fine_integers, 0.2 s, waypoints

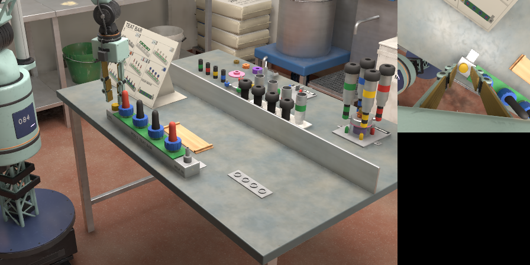R 498 136 102, 0 0 -100, 100 -7 0, 46. Base. Camera 1571 -1433 939, -36 80 -47, 91 41 0
49774,13573,10172,-22923,-21465,-64,4592,0,0,0

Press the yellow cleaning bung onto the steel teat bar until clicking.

49774,13573,15972,-22908,-21455,-13,4591,-1,10,1
